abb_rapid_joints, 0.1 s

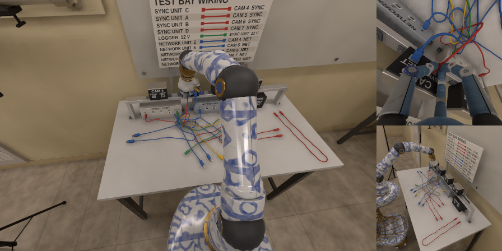R joints 6 38 19 75 -18 52 -83, 677 55 985, 31 -1 -95, -16 99 -6, 5, tips 0 -11 147, 7 8 144, -4 9 144. Torso joints 504. Base. Head -8 50. Camera 15 140 1524, 64 -9 -76, -14 -99 0
MoveAbsJ [5.5,38.1,18.8,75.0,-18.3,51.9,-82.8], vmax, fine, tool0;
g_MoveTo 4.9;
Set_thumb [0.0,-11.1,146.6];
Set_index [6.6,8.0,144.2];
Set_middle [-4.0,9.1,144.3];
Set_torso [503.7];
Set_base [0.0,0.0,0.0];
Set_head [-8.0,50.0];

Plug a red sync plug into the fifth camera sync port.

MoveAbsJ [5.7,37.1,18.9,76.7,-18.3,50.7,-82.7], vmax, fine, tool0;
g_MoveTo 16.0;
Set_thumb [0.0,12.4,132.4];
Set_index [-15.2,-8.6,126.4];
Set_middle [15.8,-8.9,125.9];
Set_base [0.1,0.0,0.0];
